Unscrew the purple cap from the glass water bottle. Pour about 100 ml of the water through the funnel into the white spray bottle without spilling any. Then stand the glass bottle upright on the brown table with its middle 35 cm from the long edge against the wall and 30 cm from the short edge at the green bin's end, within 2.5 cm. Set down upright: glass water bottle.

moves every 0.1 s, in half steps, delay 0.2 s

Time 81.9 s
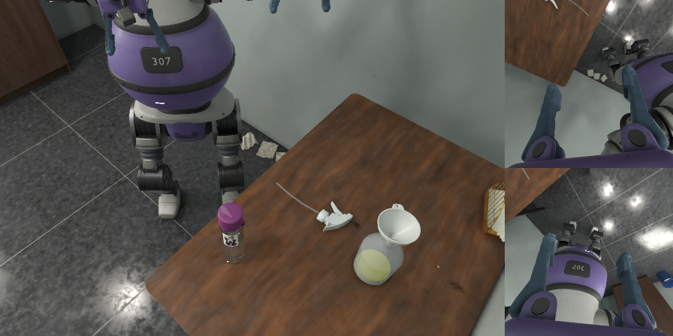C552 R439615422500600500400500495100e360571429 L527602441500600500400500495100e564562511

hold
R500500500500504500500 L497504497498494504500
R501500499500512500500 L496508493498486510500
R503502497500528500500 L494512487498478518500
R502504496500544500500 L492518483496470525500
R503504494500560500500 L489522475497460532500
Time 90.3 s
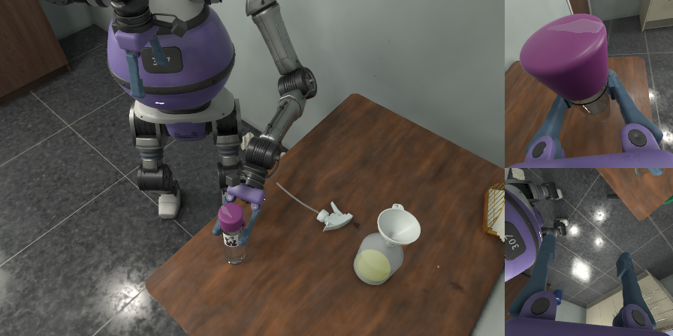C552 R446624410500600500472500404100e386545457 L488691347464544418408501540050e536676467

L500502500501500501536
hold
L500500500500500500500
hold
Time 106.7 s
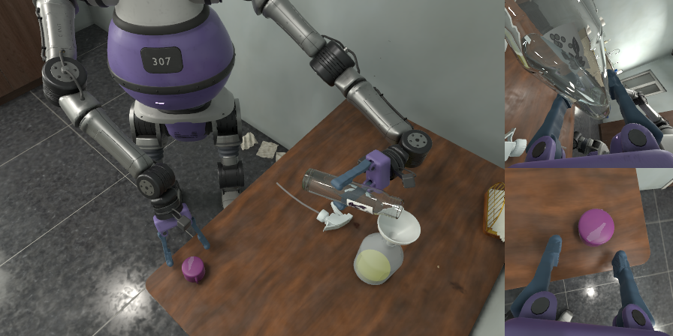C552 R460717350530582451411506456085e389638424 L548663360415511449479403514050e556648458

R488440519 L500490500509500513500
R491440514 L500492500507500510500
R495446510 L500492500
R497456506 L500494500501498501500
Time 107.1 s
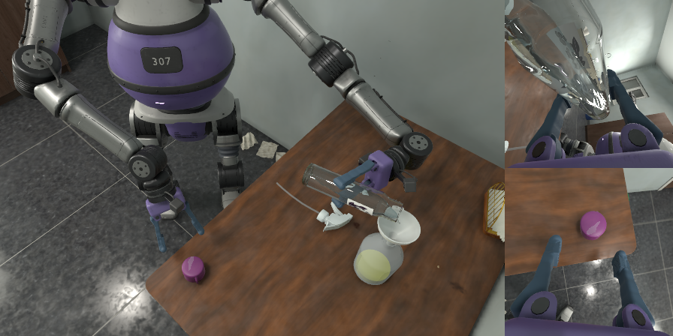C552 R458705354530582451411506456085e380627419 L548661360414505450490401507050e555648456

R500470503 L500496500501498501500
R501480501 L500498500501500501500
L500498500
L499496501501500501500
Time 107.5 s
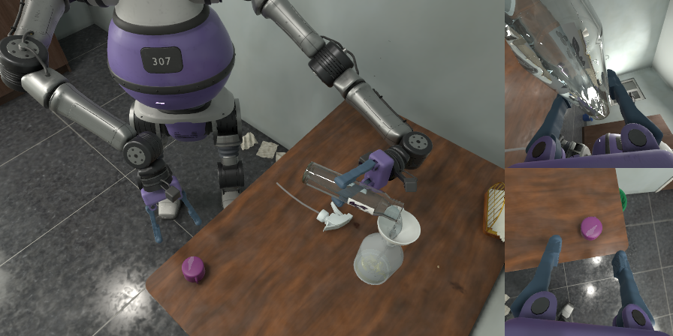C552 R457696355530582451411506456085e376620418 L548660360414504449492400506050e555648456

R499500501
L500498500501500501500
L500498500
L500496500501500501500
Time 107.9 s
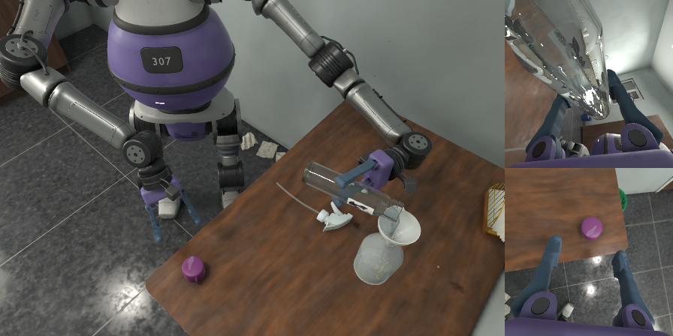C552 R457695355530582451411506456085e376620418 L548660360414504449493400505050e555648457

R500500500
L500496500501500501500
hold
L500498500501500501500
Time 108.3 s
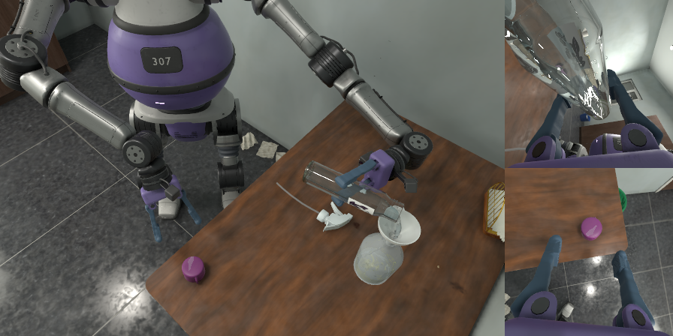C552 R457695355530582451411506456085e376619418 L548660360414503449494400504050e555648456

L500496500
L500496500501500501500
hold
L500498500500500503500
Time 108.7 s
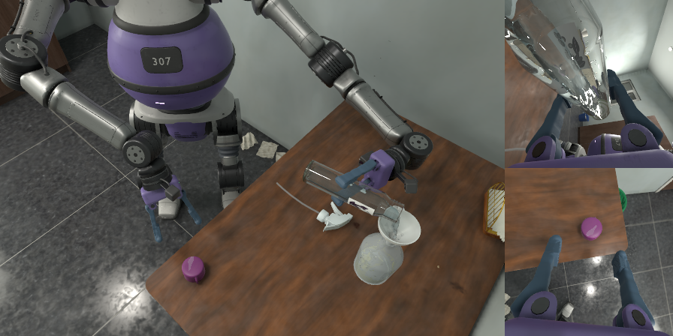C552 R457695355530582451411506456085e376620418 L548659360414503449495400503050e554648456

L500496500
L500496500501500501500
hold
L501498501501500501500
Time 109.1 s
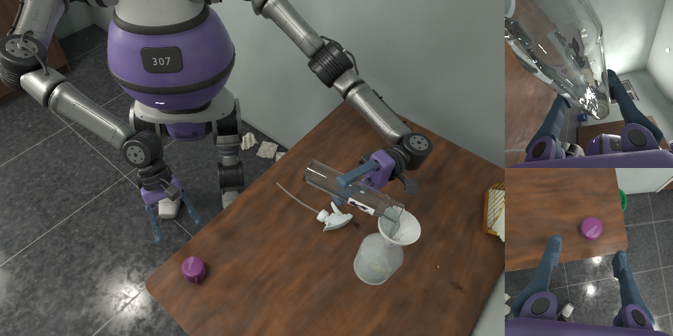C552 R457695355530582451411506456085e376620418 L548659360414501449497400502050e554648456

hold
hold
L499502501496500496500
L497508500491500487500
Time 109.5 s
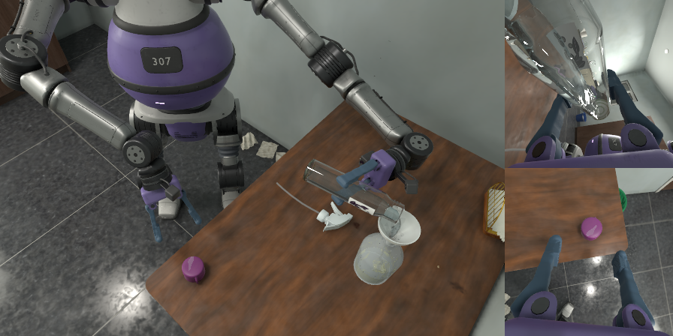C552 R457695355530582451411506456085e376620418 L548659360414501449498400501050e554648456

L499518501486500478500
L499524501483500472500
L501524499480500469500
L503520497480500469500
